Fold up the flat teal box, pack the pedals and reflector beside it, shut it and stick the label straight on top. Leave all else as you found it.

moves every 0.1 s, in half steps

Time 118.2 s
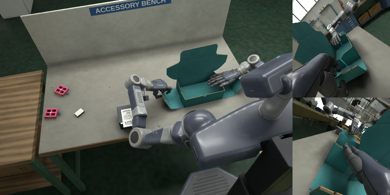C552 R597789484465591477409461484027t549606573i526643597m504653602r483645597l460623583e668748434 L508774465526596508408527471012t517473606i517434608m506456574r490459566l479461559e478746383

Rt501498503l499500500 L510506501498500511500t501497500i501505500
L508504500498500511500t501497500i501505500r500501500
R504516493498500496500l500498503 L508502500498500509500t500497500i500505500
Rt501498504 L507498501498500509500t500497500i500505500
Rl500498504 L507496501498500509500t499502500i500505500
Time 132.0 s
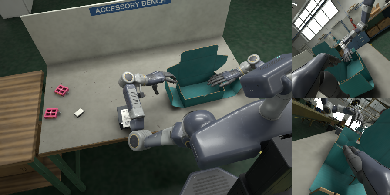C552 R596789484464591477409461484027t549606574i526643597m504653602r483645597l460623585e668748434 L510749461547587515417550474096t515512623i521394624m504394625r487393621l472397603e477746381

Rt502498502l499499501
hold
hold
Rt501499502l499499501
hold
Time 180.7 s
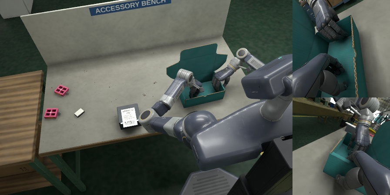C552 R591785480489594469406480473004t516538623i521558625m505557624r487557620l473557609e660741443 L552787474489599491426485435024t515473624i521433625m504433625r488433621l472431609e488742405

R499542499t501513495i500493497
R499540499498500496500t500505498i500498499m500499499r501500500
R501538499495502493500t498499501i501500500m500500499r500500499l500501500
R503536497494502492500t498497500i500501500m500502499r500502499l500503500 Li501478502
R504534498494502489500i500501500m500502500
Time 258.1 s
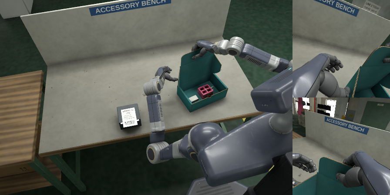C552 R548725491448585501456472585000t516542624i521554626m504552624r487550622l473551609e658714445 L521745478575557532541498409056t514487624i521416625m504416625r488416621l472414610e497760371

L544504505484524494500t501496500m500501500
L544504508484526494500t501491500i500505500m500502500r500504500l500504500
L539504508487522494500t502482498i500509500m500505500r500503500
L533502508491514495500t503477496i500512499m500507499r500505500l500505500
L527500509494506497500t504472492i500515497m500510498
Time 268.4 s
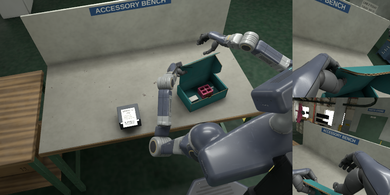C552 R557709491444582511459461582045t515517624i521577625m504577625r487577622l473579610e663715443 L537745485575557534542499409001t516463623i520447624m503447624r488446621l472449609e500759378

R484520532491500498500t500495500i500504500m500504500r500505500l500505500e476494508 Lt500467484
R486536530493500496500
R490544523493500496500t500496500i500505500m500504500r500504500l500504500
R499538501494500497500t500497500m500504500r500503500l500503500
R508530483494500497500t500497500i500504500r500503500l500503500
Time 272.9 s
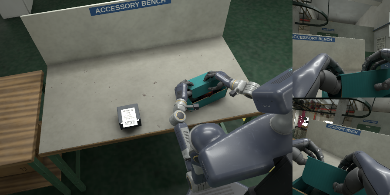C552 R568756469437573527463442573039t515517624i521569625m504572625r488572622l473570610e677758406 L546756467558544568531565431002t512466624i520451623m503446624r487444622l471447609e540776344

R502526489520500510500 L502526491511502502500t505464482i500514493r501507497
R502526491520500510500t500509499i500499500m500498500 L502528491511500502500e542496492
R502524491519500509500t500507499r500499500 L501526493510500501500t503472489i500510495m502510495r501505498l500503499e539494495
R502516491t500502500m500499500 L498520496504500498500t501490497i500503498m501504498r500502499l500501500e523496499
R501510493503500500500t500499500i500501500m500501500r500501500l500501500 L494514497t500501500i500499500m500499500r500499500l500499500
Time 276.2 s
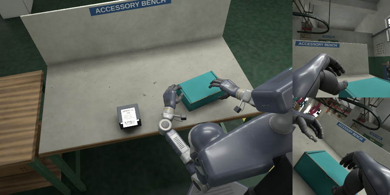C552 R577762459459581542443441557064t515508624i521586626m504586626r488587621l473589609e685757397 L529757458557539572529572437019t515471625i521436625m504436625r487435621l472433609e547776344

hold
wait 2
Lt500501500i500498501m500499500
Lt500509502i501488503m500493502r501505498l500501500
Lt500524502i502476502m500479503r502518485l503513494
Lt500535500i503465499m501467502r503527463l507526479
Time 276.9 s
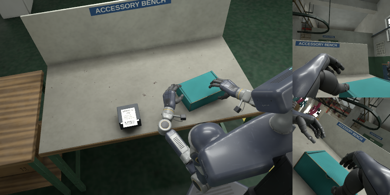C552 R577762459459581542443441557064t515508624i521586626m504586626r488587621l473589609e685757397 L529757458557539572529572437037t515479626i522425628m504429627r488442618l473436608e547776344

Lt500533497i502473497m502466498r502519452l507526461
Li501481496m502476497l503513460
Ll500502475
Lr500498494l500499488
Lr500499496
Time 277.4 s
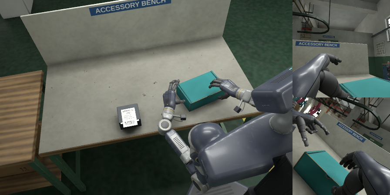C552 R577762459459581542443441557064t515508624i521586626m504586626r488587621l473589609e685757397 L529757458557539572529572437096t515512623i524394624m506394626r490460568l479461562e547776344

hold
Ll500500498
hold
R500498500499498499500t500503500i500498500m500496500r500496500l500499500 L497498494t500492501i500506501m500504499
R503496514495490490500t500512500i500490500m500488500r500488500l500490500 L472496474503498506500t500484501i500515501m500512499
R506490532491478483500i500489500m500488500r500488500l500490500 L441494449509498511500t500484501i500515501m500512500
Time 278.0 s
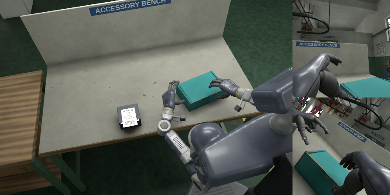C552 R578762460460583539439444557057t515511624i521583626m504582626r488582621l473586610e687753402 L527757456556540573528573438090t515505624i523401625m506398625r490460566l479461560e548776344

R505482542488472478500t500511500i500489500m500487500r500488500l499490499e538352621 L426492438509496514500t500487500i500512500m500513500
R505480542488472478500t500510500i500487500m500487500r500488500l499490500e520348602 L423492436509496514500t500487500i500512500m500513501
R503482535488474481500t500509500i500487500m500488500r500488500l500489500e507350579 L429494438508498512500t500485500i500512500m500512500
R503484532489476482500t500510500i500493500m500494500r500495500l500489500e487356564 L435496444508498510500t500485500i500512500m500512500
R504484534489478482500t500501499i500497499m500498499r500496500l500494500e477392546 L437496445508498510500t500489500i500512500m500512500
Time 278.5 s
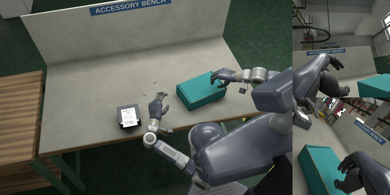C552 R579759471470593520417464543022t515527625i521564626m504563626r488564621l473568609e691713427 L507755440549540578521581445048t515482624i523421625m506418625r490460566l479461560e547776346

R505484537488478481500t501513496i500491497m500495498l500496500e472438534 L435498444508496510500t500491500i500512500m500512500
R505484537488476481500t500502500i500498500m500499500 L431502442508496510500t500492500i500511500m500512500
R503484535489474479500t501511497i500494498m500497499l500499500 L428506440506498511500t500498500i500506500m500511500
R502484537488472478500t502519493i500491497m500495498 L425508437506498511500t500497500i500504500m500505500
R502484537486470477500t500497501i500502500m500501500 L423512436508498510500t500499500m500501500
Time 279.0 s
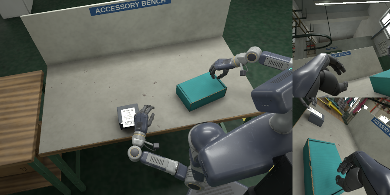C552 R581755481486599504404485526003t516540621i521556623m504560624r488563622l473564609e681705436 L488756425542539582515586451023t515473624i523435626m506435625r490460566l479461560e537777346

R503486538488470478500t500500501i500500501m500499500 L423516436508496510500t501490498i500506499m500503499r500500498l500500499
R505486539488472478500t499488505i500506503m500504502 L425518437506496508500t500499500i500501500m500501500r500500499l500501500e443490483
R505486539486474477500t499494502i500503501 L426518438506498508500t501493498i500503499m500505499r500500499l500500499
R505484539488472478500 L426518438505498510500t500503501i500497500m500500501r500500501l500500501
R504486534491476481500 L437514445503498508500i500498500
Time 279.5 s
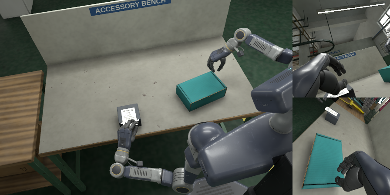C552 R582751492507599491400507499014t515533624i521561625m504562625r488563622l473564609e659701446 L466761408537537585509590457013t515467623i523439625m506438625r490460565l479461559e521774342

R504492517495488487500 L465508468502498504500m500498500
R504498504498496496500 L491500489501500501500
hold
hold
hold
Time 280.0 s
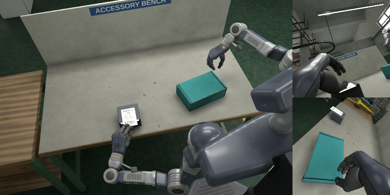C552 R583750494513599489401512492015t515532624i521561625m504562625r488563622l473564609e652700447 L462762404536536586507591459019t515470624i524436625m506436625r490460566l478461560e517773341

hold
L501502501
hold
hold
hold
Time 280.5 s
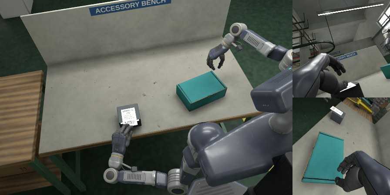C552 R583750494513598489401512493015t515532624i521561625m504562625r488563622l473564609e652700447 L462763404536537586507591458019t515470624i524436625m506436625r490460566l478461560e517773341

L499522516
L497542533500498500500t500499500
R501498499 L496542540m500501500
L496532537i500499500m500499500
L496518534t500495499i500501500m500501500r500500499l500500499
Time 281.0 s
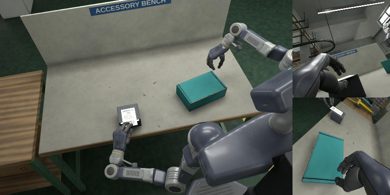C552 R583750494513598489401512493015t515532624i521561625m504562625r488563622l473564609e652700447 L460772413535536586508591458018t515469624i524436625m506436625r490460566l478461560e515772343

L497506530t500496500i500503500m500503500r500499500
L497500524t500495500i500504500m500504500r500499500
L498500520i500504500m500504500r500500501l501500500
Lt500496500i500504500m500504500
Lt500496500i500504500m500504500
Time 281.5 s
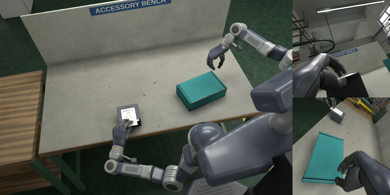C552 R583750494513598489401512493015t515532624i521561625m504562625r488563622l473564609e652700447 L459773419535537586508591458007t515463624i524441625m506441625r490460566l479461559e513772344

Lt500496500i500504500m500504500
L501498499t500496500i500505500m500504500
Lt500496500i500505500m500505500
Li500505500m500499500
Lt500495498i500501499m500502498r500500499
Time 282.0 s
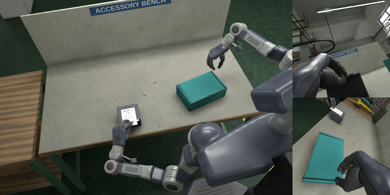C552 R583750494513599489401512493015t515532624i521561625m504562625r488563622l473564609e652700447 L459772418535537586508591459000t516460625i524447626m506443626r490460567l479461559e513772344

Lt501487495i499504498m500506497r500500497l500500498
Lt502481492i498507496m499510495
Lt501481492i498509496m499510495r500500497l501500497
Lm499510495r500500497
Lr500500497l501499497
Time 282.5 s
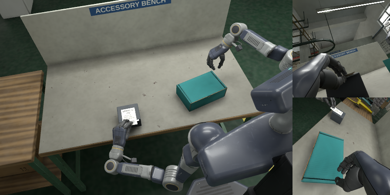C552 R583750494513599489401512493015t515532624i521561625m504562625r488563622l473564609e652700447 L459772419535536586508591459000t515457624i524447625m506445625r490460562l479461556e513772344

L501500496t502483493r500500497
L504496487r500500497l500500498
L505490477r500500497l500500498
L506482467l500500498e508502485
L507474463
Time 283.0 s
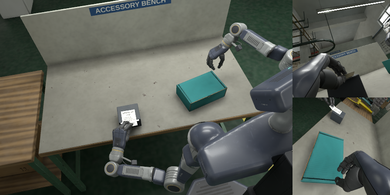C552 R583750494513598489401512493015t515532624i521561625m504562625r488563622l473564609e652700447 L460770414535537586508591458000t515457624i524447625m506446624r491460558l479460553e514772343

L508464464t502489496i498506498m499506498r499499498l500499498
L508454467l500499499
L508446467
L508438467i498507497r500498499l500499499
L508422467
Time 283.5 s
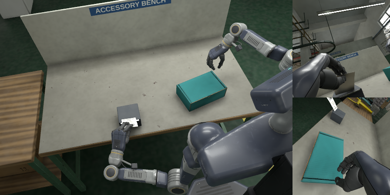C552 R583750494513598489401512493015t515532624i521561625m504562625r488563622l473564609e652700447 L462756405535537586508591458000t515457624i524447625m506446625r490458556l478459551e517773341

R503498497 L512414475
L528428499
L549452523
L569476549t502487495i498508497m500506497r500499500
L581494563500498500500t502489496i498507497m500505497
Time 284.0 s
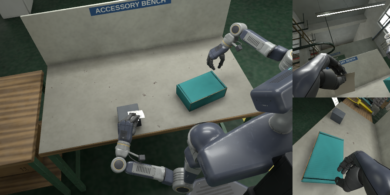C552 R583750494513598489401513493015t515532624i521561625m504562625r488563622l473564609e652700447 L474742411535537586508590458000t515457624i524447625m506446625r490457556l478458551e523774343

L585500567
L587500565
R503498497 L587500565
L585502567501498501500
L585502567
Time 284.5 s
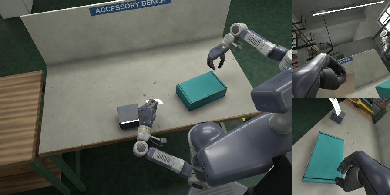C552 R583750494513598489401512493015t515532624i521561625m504562625r488563622l473564609e652700447 L497743430533537587508591458000t515457624i524447625m506446625r490457556l478458551e542776347

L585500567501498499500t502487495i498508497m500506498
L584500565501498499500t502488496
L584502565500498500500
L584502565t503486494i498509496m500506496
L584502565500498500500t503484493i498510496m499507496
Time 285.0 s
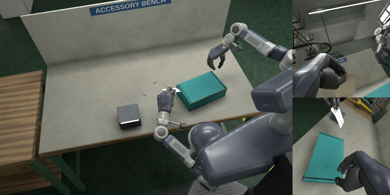C552 R583750494513599489401512493015t515532624i521561625m504562625r488563622l473564609e652700447 L518744447533537587509590458000t515457624i524447625m506446625r490457556l478458551e554775344

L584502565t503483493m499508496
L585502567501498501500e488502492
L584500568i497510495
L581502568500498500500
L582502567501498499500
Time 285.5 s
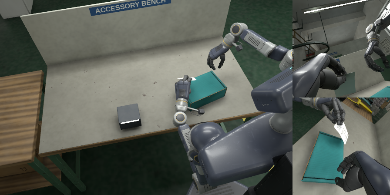C552 R583750494513599489401512493015t515532624i521561625m504562625r488563622l473564609e652700447 L543744468531537588509591459000t515457624i524447625m506446625r490457556l478458551e547776342

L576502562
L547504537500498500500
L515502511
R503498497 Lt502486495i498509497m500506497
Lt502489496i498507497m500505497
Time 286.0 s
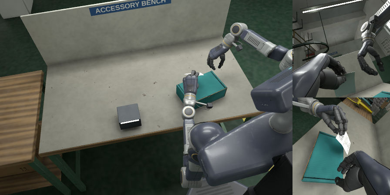C552 R583750494513599489401512493015t515532624i521561625m504562625r488563622l473564609e652700447 L552745474531537588510591459000t515457624i524447625m506446625r490457556l478458551e532776347

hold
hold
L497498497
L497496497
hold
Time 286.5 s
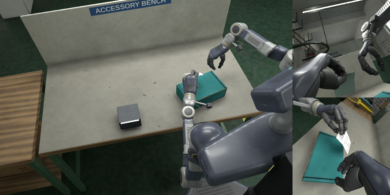C552 R583750494513599489401512493015t515532624i521561625m504562625r488563622l473564609e652700447 L551744475530537588510591459000t515457624i523447625m506446625r490457556l478458551e532776347

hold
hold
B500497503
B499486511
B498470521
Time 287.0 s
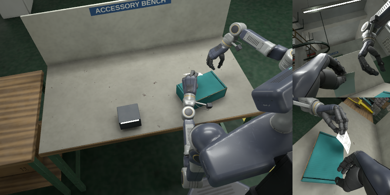C552 R583750494514598489401513491015t515532624i521561625m504562625r488563622l473564609e653700448 L550744474529536588511591459000t515457624i523447625m506446625r490457556l478458551e534776346

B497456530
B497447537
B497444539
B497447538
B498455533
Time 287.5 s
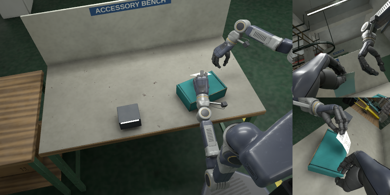C552 R591750498514599491403512477015t515532624i521561625m504562625r488563622l473564609e665700461 L563744473516537592516591461000t515457624i523447625m506446625r490457556l478458551e560776344

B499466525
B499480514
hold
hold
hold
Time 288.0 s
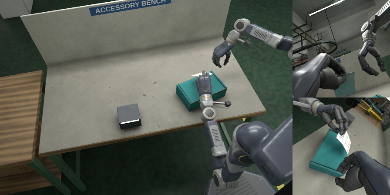C552 R592750499515599492404512473015t515532624i521561625m504562625r488563622l473564609e668700466 L564744473513537592518591462000t515457624i523447625m506446625r490457556l478458551e570776344

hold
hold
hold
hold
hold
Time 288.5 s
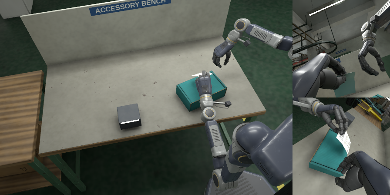C552 R592750499515599492404512474015t515532624i521561625m504562625r488563622l473564609e669700466 L564744473513537592517591462000t515457624i523447625m506446625r490457556l478458551e570776344

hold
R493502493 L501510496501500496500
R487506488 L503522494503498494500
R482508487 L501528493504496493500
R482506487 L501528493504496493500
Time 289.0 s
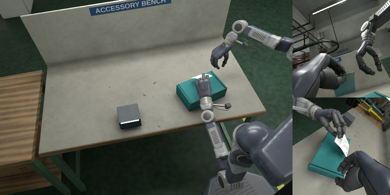C552 R590751497515598492404512473015t515532624i521561625m504562625r488563622l473564609e667701466 L564748473513535593522590463000t515457624i523447625m506446625r490457556l478458551e576776343

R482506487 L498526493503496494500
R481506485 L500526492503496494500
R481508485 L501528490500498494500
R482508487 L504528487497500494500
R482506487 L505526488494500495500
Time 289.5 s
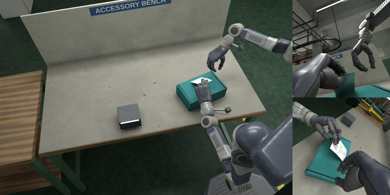C552 R584754494515598492404513473015t515532624i521561625m504562625r488563622l473564609e664702465 L565756471513533593528589464000t515457624i523447625m506446625r490457556l478458551e583776341

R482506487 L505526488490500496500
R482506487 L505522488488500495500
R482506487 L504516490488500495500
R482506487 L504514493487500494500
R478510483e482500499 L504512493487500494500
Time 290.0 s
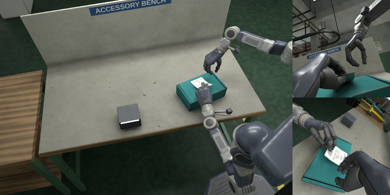C552 R579756491515598492404512473015t515532624i521561625m504562625r488563622l473564609e661703465 L566763468515542589532583455000t515457624i523447625m506446625r490457556l478458551e587775338

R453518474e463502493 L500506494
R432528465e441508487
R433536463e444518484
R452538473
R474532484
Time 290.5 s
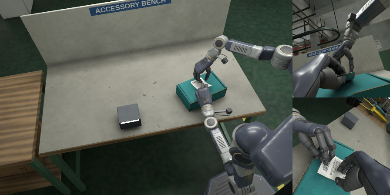C552 R565764484515598491404513473015t515532624i521561625m504562625r488563622l473564609e649706462 L566764468515545588533581453000t515457624i523447625m506446625r490457556l478458551e586775337

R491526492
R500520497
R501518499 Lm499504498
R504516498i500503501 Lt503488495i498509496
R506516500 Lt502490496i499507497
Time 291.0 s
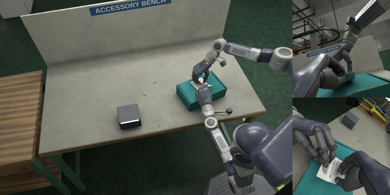C552 R563767483514599492404511474012t515532624i521558624m504560624r488562621l473564609e647709461 L566764468515545588534581452000t515457624i523447625m506446625r490457556l478458551e586775337

Ri501505502m500503501 L500494500t501497499i500502499m500501499
Ri501506502 L499492501t500501500i500499500m501499500
Ri501507503m500504502 L499490501t500502500i500498500m501497500
Ri500508503 L499492501t500502499i500496500m501496500
Rm499505503r499501501 L499492501t501502499i500495500m500495500
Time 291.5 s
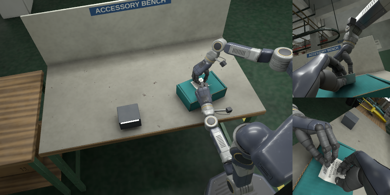C552 R563768483514599492404511474012t515532624i521558625m504560624r488562621l473564609e647709461 L565762469515545588533581453004t514463625i524445625m506444624r490457556l478458551e585775338

Ri500509502 L499492501t501511499i500487500m500488500r500502503l500501503
Ri500510502m499505502r499501501 L497492500t502514499i500488501m500488501r500501503
Rm500506502 L497494500t503514499i500490501r500502507l501502506
Ri501510502m500506503 L499496501t503509499r500500504l500501503
L499496501r500500504
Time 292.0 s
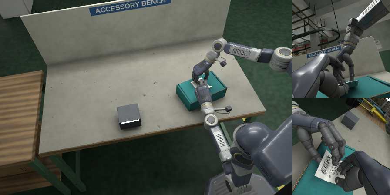C552 R563767483514599492404511473014t515532624i521561625m504560624r487562621l473564609e648709461 L565761470515545588533582453036t514482624i524431626m507431625r490459562l478460556e583776339

Ri501509502m500507503r500502501 L500496500r500500502l500500502
Lt503498500
L501500499t503496500r500500502
Ri500508502m499507504 Lt503495500r500500502l500500502
Lt503494500r500501501
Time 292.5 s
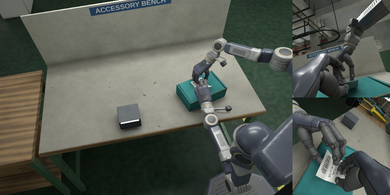C552 R563767483514599492404511474015t515532624i521562625m504561624r487562622l473564609e648709461 L565760470515545588533582453035t515481624i524431626m507431625r490459565l478460558e582776339

Rm499508504 L504500490t503494500r500501501
Ri500507502 L509500481t503494500
L512498475t503494500
L513496471500500500500
L517494461t503497500
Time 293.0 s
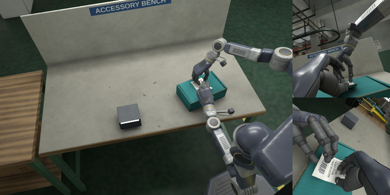C552 R563767483514599492404511474016t515532624i521565627m504561625r487563622l473564609e648709461 L567760464515545588533582453029t517474624i524431626m507431625r490460566l478460559e588775336

Ri500504501 L515496462t499501500
Ri500503500m499508503 L510498477t498502500
Ri500502500r501500500
hold
Ri501501500m500509504r501500500
Ri501500500
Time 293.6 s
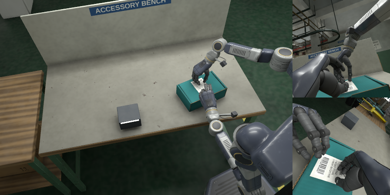C552 R563767483513599492404511474016t515532624i521565626m504561625r488563622l473564609e648709461 L569759460515545588533582453030t515476624i524431626m507431625r490460566l478460559e595773332

L499500499
R506506497i500499500r499500500 L481494491
R507488495i500499500 L448482477
R509476487i500498500m500509504 L425474470499502504500
R514476470499502499500i500498499 L416474470496504510500
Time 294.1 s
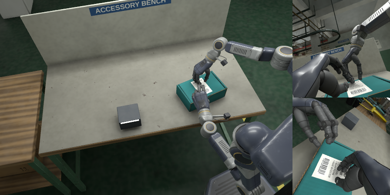C552 R564764481515599492404512474020t515532624i522563626m504570629r487563622l473564609e649708462 L557756456515546588531582452030t515476624i524431626m507431625r490460566l478460559e594773333

R522482455m500495498e542484514 L415476474494506516500
R527492444m500492496 L414482481491510522500
R526500448 L414486487490512526500
R517510464 L415488490490512529500
R508516480 L415488490490512529500
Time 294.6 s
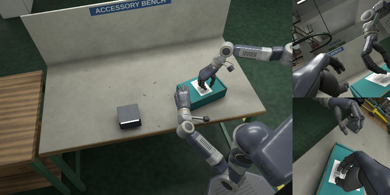C552 R569764470515599491404512474016t515532624i521562625m504562625r487563622l473564609e660706465 L533752452511556582507582443030t515476624i524430626m507431625r490460566l478460559e578776344

R504520490 L415488490490512529500
R503520497 L434490492491508522500
R503518500 L470494494496504510500
R503514500
R506512500
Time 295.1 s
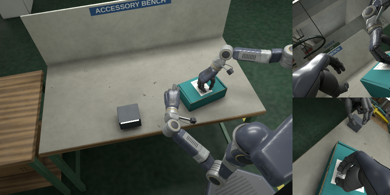C552 R569768469514599491404512475015t515532624i521562625m504561624r487561621l473564609e661708465 L522750450509561579494579439030t515476624i524430626m507431625r490460566l478460559e565775350

Rm500501502
L501500501
Rm500502502r500502501
hold
Rm500503503r500503501
Rm500504503
Rr500504501
Rm500505503 L504500501
L506500503
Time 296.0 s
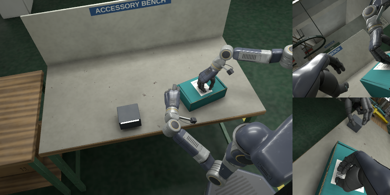C552 R569768469514599492404511475015t515532624i521562625m504560624r488562621l473564609e661709465 L522751450508561579494579439030t515476624i524430626m507431625r490460566l478460559e565775350

Rm499505504
Rm499505504
Rm499506504r500503501
Lt500501500i500499500m500499500
R507496501e500490500 Lt500509500i500491500m500490500
R507474501t500499500i500501500m500508504r499502501l500501500e499480501 Lt500518500i500482500m500482500
